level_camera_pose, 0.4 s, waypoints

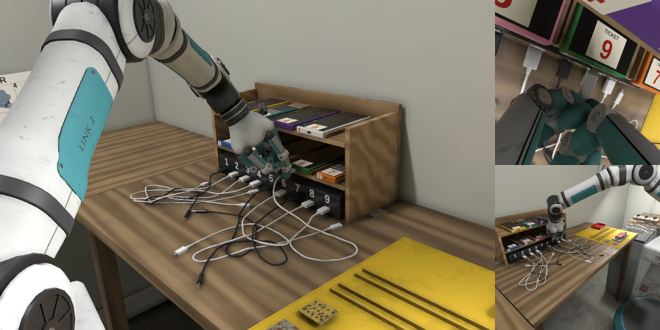R 44 375 964, 53 85 0, 17 -11 -98, 5, tips 0 -7 144, -21 7 91, 7 9 148, 13 2 116, 11 -10 115. Base. Camera 459, -2 34 94, 100 7 0
R511594491553585500517489402005t500500500i500500500m500500500r500500500l500500500 B500500500

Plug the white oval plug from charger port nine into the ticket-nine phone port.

R512594491553585500517489402002t500503498i501500503m499498499r499495496l502503495
